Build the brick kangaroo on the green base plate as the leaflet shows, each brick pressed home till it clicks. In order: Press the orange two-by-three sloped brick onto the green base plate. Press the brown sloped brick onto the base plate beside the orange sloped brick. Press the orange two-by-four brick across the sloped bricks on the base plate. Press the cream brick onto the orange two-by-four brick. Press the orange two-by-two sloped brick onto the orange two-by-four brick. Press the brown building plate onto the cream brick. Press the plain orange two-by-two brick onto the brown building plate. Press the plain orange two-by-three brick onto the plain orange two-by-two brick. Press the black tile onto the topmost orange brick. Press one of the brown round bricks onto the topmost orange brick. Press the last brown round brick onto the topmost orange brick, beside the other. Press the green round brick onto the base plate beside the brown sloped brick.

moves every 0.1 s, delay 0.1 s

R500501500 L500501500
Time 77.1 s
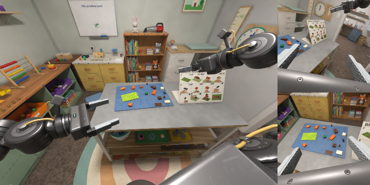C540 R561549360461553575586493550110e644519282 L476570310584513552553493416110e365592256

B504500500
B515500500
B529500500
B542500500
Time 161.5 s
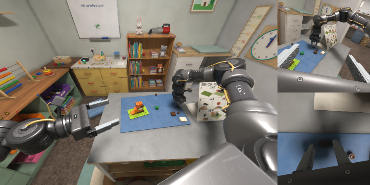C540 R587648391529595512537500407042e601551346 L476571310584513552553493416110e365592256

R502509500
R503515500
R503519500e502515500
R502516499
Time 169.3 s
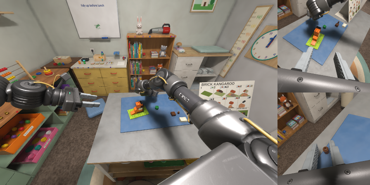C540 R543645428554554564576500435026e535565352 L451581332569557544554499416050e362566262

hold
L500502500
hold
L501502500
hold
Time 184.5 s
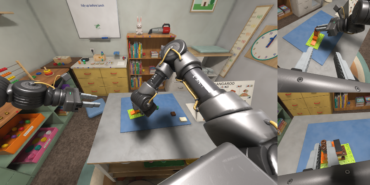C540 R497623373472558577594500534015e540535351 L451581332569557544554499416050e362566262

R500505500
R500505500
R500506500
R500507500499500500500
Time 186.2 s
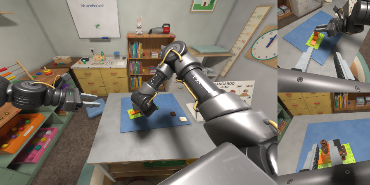C540 R497623374472557577594501534024e540536352 L451581332569557544554499416050e362566262

R510474502500503500518
R522484506500506500500
R533502509500509500500e510494500
R541521512500511500500e506509504
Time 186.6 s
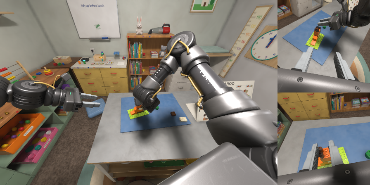C540 R503615376476557578596500529032e544528351 L451581332569557544554499416050e362566263

R545534513500512499500e505522507
R546540513500512499500e507530508
R544541512500512500500
R545542512500513500500
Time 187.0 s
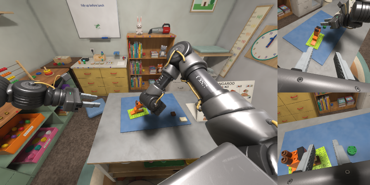C540 R521628380490558581599500512042e547537353 L451581332569557544554499416050e362566262

R543541511500512500500
R535534509500509500500
R525524507500507500500
R513512503
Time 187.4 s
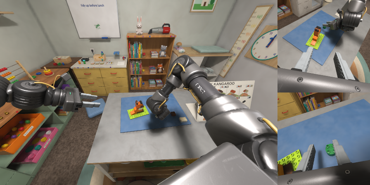C540 R537643385502558582600500497042e555551356 L451581332569557544554499416050e362566262

hold
hold
R499501500
hold
hold
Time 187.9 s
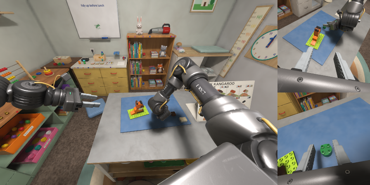C540 R539645385504558582600500495042e558553356 L451581332569557544554499416050e362566262

hold
R500504502e505502501
R501509504e511507501 Le501496499
R502515506500501499500e517513500
R502518506e518515500
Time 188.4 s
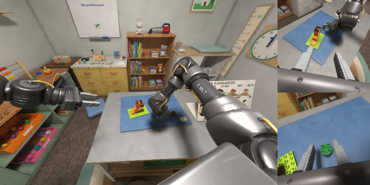C540 R539645386504558582600500495042e560553356 L451580332569557544554499416050e362565263

R502517503e517514499
R501511501e513508499
hold
hold
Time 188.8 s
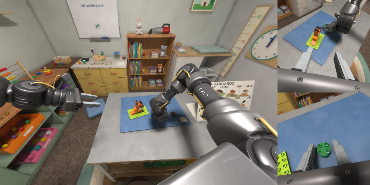C540 R540653388505557582600499494042e565561356 L451581332569557544554499416050e362566262

hold
hold
R500501500500500500478
hold
hold
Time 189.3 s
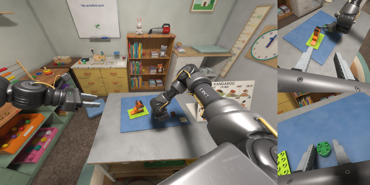C540 R540653388505557582600499494042e566562356 L451581332569557544554499416050e362566262

hold
hold
hold
R498498499500499500500e505498500
R495492498500498500500e512499500
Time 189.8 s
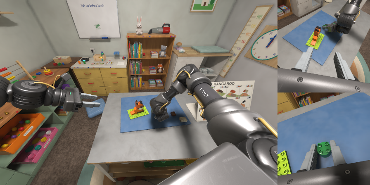C540 R539653388505557582600499494030e566562356 L451581332569557544554499416050e362566262

R488488494500494500500e516498498
R478489488500489500500e518500498
R469492483500485500500e515497498
R466496482500483501500e509484499
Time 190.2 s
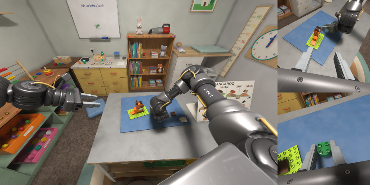C540 R533648384496558582600499505030e571562355 L451581332569557544554499416050e362566262

R467498482500484501500e496472501
R474500485500487500500e496476501
R479500488500490500500e507487499
R482504489499491501500e523503496
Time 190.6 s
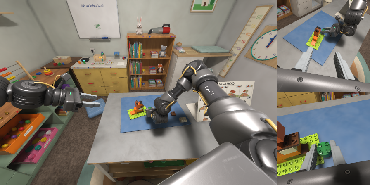C540 R521647377480557579597499525030e571556355 L451581332569557544554499416050e362565262

R487502493500493501500e528512495 Le501497501
R492501497501495501500e518512495
R494501499e508507497
R497503499e504505499
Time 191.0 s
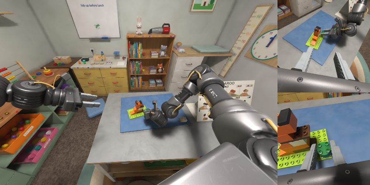C540 R516648375473557577594500533030e580561354 L451581332569557544554499416050e361566262

R498504500500499500500
R501503500
hold
hold
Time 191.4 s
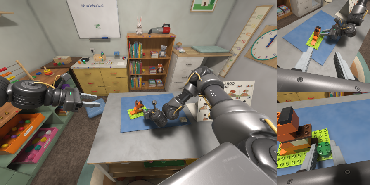C540 R516648375472557577594500534030e581563353 L451581332569557544554499416050e362565262

hold
hold
hold
R501502499
Re504501500
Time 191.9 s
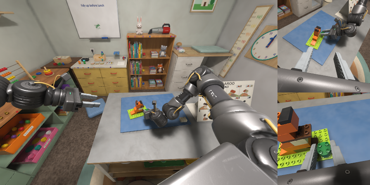C540 R516648375472557577594500534030e581563353 L451581332569557544554499416050e362565262

R501502499
hold
hold
hold
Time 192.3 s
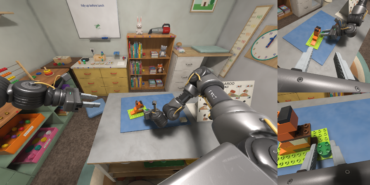C540 R516649375472557577594500534030e581564353 L451581332569557544554499416050e362566262

R500502499
R500503499e503501499
R500505499e503504499
R501505500e504504499
R501505500e503504500
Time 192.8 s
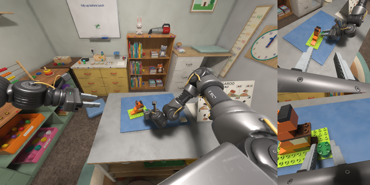C540 R516650374473558577594500534030e581565353 L451581332569557544554499416050e362566262

R500505499e503504499
R500506499e505507498
R500509499e508509496
R501511499498499500500e511510497
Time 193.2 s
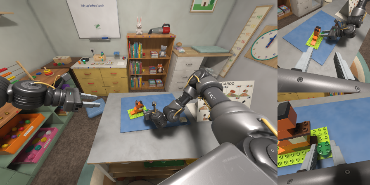C540 R516651375473557578594500533030e582567353 L451581332569557544554500416050e362566262

R501512499e512510495
R501512499498500499500e511510495
Re511510495
hold
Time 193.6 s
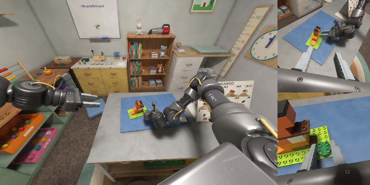C540 R516651376473557577594500533030e584570353 L451581332569557544554500416050e362566263

hold
hold
hold
R501507499499499499500e506503498
R501503499500499500500e505502498
